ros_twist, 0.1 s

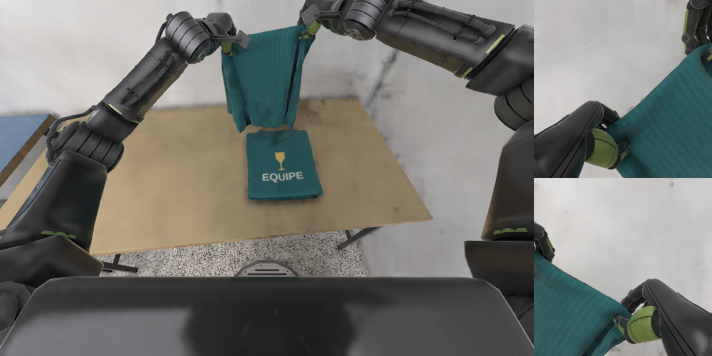R 708 -103 419, 54 25 -80, 78 21 59, 1, tips 21 46 121, 19 64 126, 4 59 125, -13 55 122, -27 57 109. L 706 102 382, 58 -13 -81, -80 10 -59, 6, tips 15 -42 121, 21 -63 125, 4 -63 125, -13 -60 122, -27 -60 109. Base. Head 0 57. Camera 95 -2 627, 54 0 -84, 0 -100 0

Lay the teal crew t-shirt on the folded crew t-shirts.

right_twist: {linear: {x: -0.001, y: -0.003, z: 0.001}, angular: {x: 0.00, y: 0.00, z: 0.00}}
right_gripper: {position: 0.000}
right_thumb: {thumb_x: 0.000, thumb_y: 0.000, thumb_z: 0.000}
right_index: {index_x: 0.000, index_y: 0.000, index_z: 0.000}
right_middle: {middle_x: 0.000, middle_y: 0.000, middle_z: 0.000}
right_ring: {ring_x: 0.000, ring_y: 0.000, ring_z: 0.000}
right_little: {little_x: 0.000, little_y: 0.000, little_z: 0.000}
left_twist: {linear: {x: 0.000, y: 0.000, z: 0.000}, angular: {x: 0.00, y: 0.00, z: 0.00}}
left_gripper: {position: 0.000}
left_thumb: {thumb_x: 0.000, thumb_y: 0.000, thumb_z: 0.000}
left_index: {index_x: 0.000, index_y: 0.000, index_z: 0.000}
left_middle: {middle_x: 0.000, middle_y: 0.000, middle_z: 0.000}
left_ring: {ring_x: 0.000, ring_y: 0.000, ring_z: 0.000}
left_little: {little_x: 0.000, little_y: 0.000, little_z: 0.000}
cmd_vel: {linear: {x: 0.012, y: -0.167}, angular: {z: 0.10}}
head: {pan: 0.00, tilt: 0.00}
